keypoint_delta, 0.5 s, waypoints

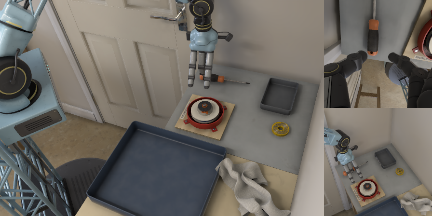R 54 844 961, 0 100 -1, -29 -1 -96, 45, tips 0 -36 176, 30 125 157, 0 33 178, -30 123 159. Base. Camera 936, -11 74 66, 99 14 0

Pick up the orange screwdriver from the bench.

R499515500499501496502501504t500501500i500500500m500500500r500503497 B500500500
